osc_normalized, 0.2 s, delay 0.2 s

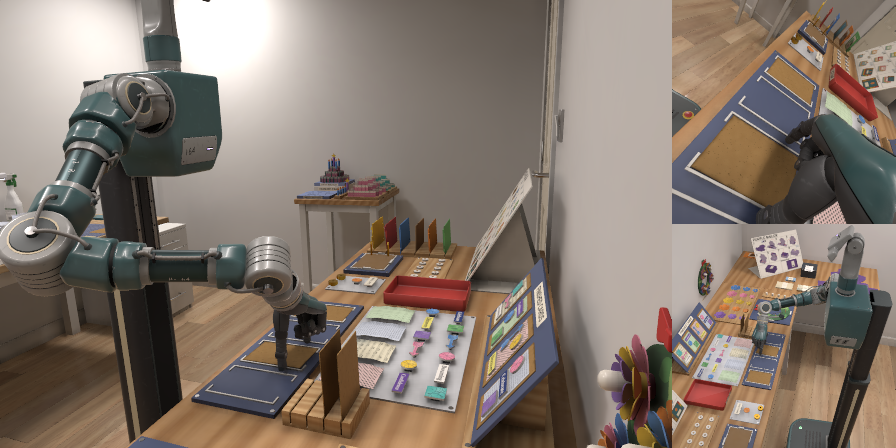R 405 -187 17, -3 2 -100, 7 100 2, 60, tips 15 -4 124, 15 98 125, 7 43 74, -10 41 64, -22 41 58. Base. Camera 740 -919 420, -31 93 -21, 95 31 -4

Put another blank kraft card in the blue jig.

[0.061, 0.004, 0.003, 0.049, 0.018, 0.018, -0.24, 0.000, 0.000, 0.000, 0.000, 0.000, 0.000, 0.000, 0.000, 0.000, 0.000, 0.000, 0.000, 0.000, 0.000, 0.000, 0.000, 0.000, 0.000]
